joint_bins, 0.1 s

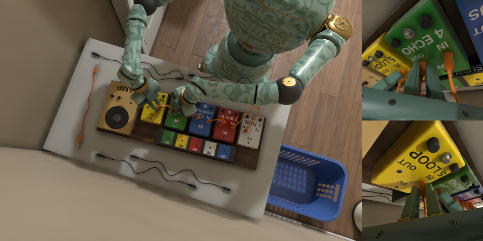R joints 96 35 -77 68 132 -83 -30, 666 -154 885, 12 58 -81, -98 17 -2, 12. L joints 118 -2 -111 69 107 -62 63, 642 -90 885, 41 -25 -88, 49 87 -2, 13. Torso joints 196. Base. Camera 810 63 1944, -14 -10 -98, -57 82 0

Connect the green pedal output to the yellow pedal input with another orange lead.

128 128 128 129 128 128 129 0 128 128 128 128 128 128 128 0 128 128 128 128
